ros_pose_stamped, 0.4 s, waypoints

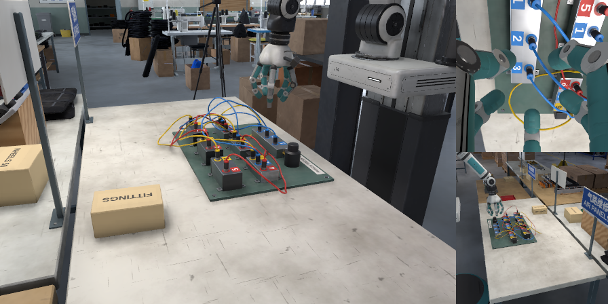R 430 4 178, 6 -6 -100, 63 -77 9, 58, tips 0 -37 147, 36 -12 147, 22 30 147, -22 30 146, -35 -11 146. Base. Camera 915 960 437, -31 -87 -39, -94 34 0
pose: {position: {x: 0.4300, y: 0.0045, z: 0.1782}, orientation: {x: 0.942, y: 0.333, z: 0.018, w: 0.039}}
gripper: {position: 0.0579}
thumb: {thumb_x: 0.0000, thumb_y: -0.0371, thumb_z: 0.1468}
index: {index_x: 0.0358, index_y: -0.0117, index_z: 0.1470}
middle: {middle_x: 0.0218, middle_y: 0.0298, middle_z: 0.1466}
ring: {ring_x: -0.0216, ring_y: 0.0298, ring_z: 0.1465}
little: {little_x: -0.0350, little_y: -0.0115, little_z: 0.1464}
base: {forward: 0.0000, left: 0.0000, turn_left: 0.000}

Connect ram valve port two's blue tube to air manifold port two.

pose: {position: {x: 0.4049, y: 0.0045, z: 0.2715}, orientation: {x: 0.943, y: 0.334, z: 0.004, w: 0.006}}
gripper: {position: 0.0883}
thumb: {thumb_x: 0.0000, thumb_y: -0.0533, thumb_z: 0.1469}
index: {index_x: 0.0508, index_y: -0.0170, index_z: 0.1467}
middle: {middle_x: 0.0318, middle_y: 0.0435, middle_z: 0.1466}
ring: {ring_x: -0.0315, ring_y: 0.0434, ring_z: 0.1465}
little: {little_x: -0.0507, little_y: -0.0168, little_z: 0.1465}
